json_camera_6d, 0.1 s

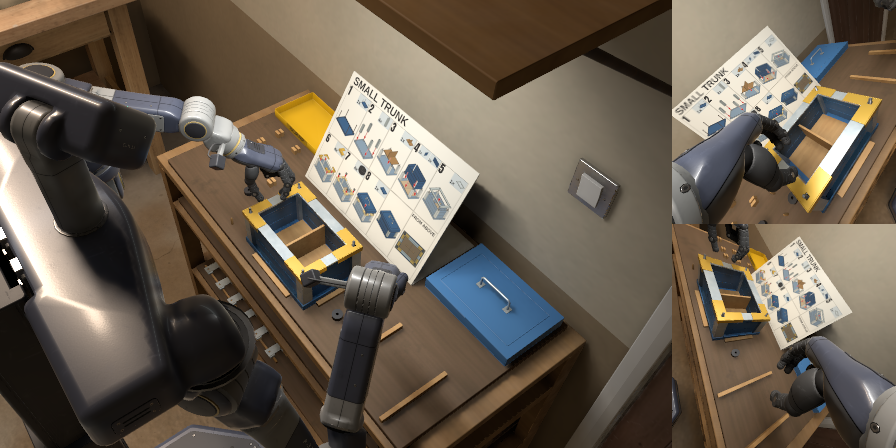R 65 147 1196, 0 65 76, 25 -74 63, 34, tips 15 22 124, 23 71 126, 7 72 125, -10 40 66, -21 39 59. L -140 -64 1432, 8 73 68, -98 17 -6, 33, tips 15 -23 125, 24 -71 125, 6 -71 125, -10 -40 66, -22 -39 60. Base. Camera 1222, 0 -65 -76
{"right": {"position": [0.065, 0.147, 1.196], "rotation": [-0.968, -0.189, 0.165, 0.250, -0.736, 0.629], "gripper": 0.034, "thumb": [0.015, 0.022, 0.124], "index": [0.023, 0.071, 0.126], "middle": [0.007, 0.072, 0.125], "ring": [-0.010, 0.040, 0.066], "little": [-0.021, 0.039, 0.059]}, "left": {"position": [-0.140, -0.064, 1.432], "rotation": [0.163, 0.660, -0.733, -0.983, 0.173, -0.064], "gripper": 0.033, "thumb": [0.015, -0.023, 0.125], "index": [0.024, -0.071, 0.125], "middle": [0.006, -0.071, 0.125], "ring": [-0.010, -0.040, 0.066], "little": [-0.022, -0.039, 0.060]}, "base": [0.000, 0.000, 0.000]}

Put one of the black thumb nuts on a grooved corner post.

{"right": {"position": [0.066, 0.148, 1.196], "rotation": [-0.968, -0.189, 0.164, 0.250, -0.737, 0.628], "gripper": 0.034, "thumb": [0.015, 0.022, 0.125], "index": [0.024, 0.071, 0.126], "middle": [0.007, 0.072, 0.125], "ring": [-0.010, 0.040, 0.065], "little": [-0.022, 0.039, 0.059]}, "left": {"position": [-0.160, -0.079, 1.471], "rotation": [0.396, 0.570, -0.720, -0.912, 0.335, -0.236], "gripper": 0.033, "thumb": [0.015, -0.022, 0.125], "index": [0.024, -0.070, 0.125], "middle": [0.006, -0.071, 0.125], "ring": [-0.010, -0.040, 0.066], "little": [-0.022, -0.039, 0.060]}, "base": [0.000, 0.000, 0.000]}
